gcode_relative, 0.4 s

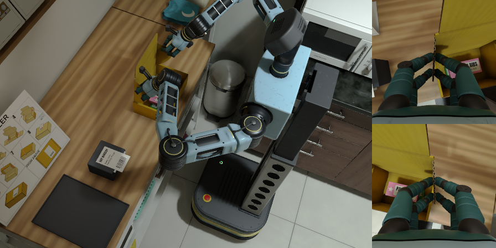R 530 -127 189, 56 12 -82, 23 -97 1, 0, tips 18 -6 130, 19 7 130, -19 7 131, -19 -6 131. L 531 119 188, 56 -12 -82, -23 -97 -2, 0, tips 18 6 130, 19 -6 130, -19 -7 131, -19 5 130. Base. Camera 103 979 1520, 13 -51 -85, -92 -38 8

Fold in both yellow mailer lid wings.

T1 G91 G1 X5.2 Y12.4 Z-1.3 A0.7 B-0.1 C-15.9 S0.0
T2 G91 G1 X5.9 Y-11.0 Z-1.2 A-0.7 B-0.6 C15.4 S0.0
